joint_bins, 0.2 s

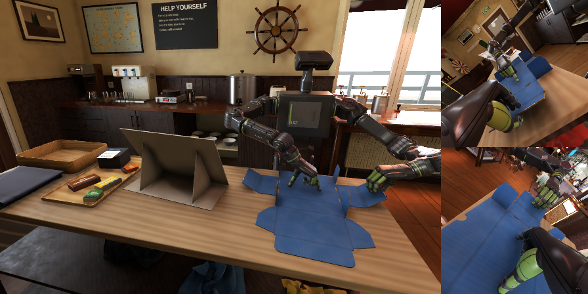R joints 87 26 -97 85 110 -50 -39, 490 1 12, 1 0 -100, 3 100 0, 73, tips 15 -13 123, 15 106 123, 6 44 75, -10 40 66, -21 39 59. L joints 50 43 -30 70 110 -94 -75, 502 250 46, -1 -35 -94, 2 93 -35, 14, tips 15 -27 125, 21 -55 126, 4 -57 126, -12 -58 122, -27 -60 109. Torso joints 330. Base. Camera 1386 -122 518, -90 -25 -36, -26 97 -1

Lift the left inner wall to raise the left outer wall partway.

128 128 128 128 128 128 128 154 128 128 128 128 128 128 128 128 128 128 128 128 128 128 128 129 127 127 131 127 129 131 22 128 128 128 128 129 127 128 131 127 128 130 128 128 131 128 128 128 128 128
